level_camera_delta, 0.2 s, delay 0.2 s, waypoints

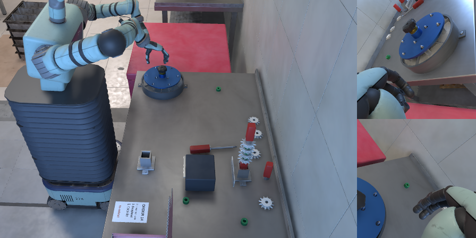R -98 872 1277, 0 100 1, 99 0 14, 60, tips 13 3 104, 18 76 105, 3 76 105. L -185 986 1600, 0 100 0, -70 0 72, 27, tips 13 -12 90, 13 -66 91, 5 -36 62. Base. Camera 1089, 0 69 72, 100 0 0

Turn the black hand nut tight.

R499500497500500500501t499499500i500500500m500501500 L500500500500500500499t500500500i500499500m500500500 B500500500
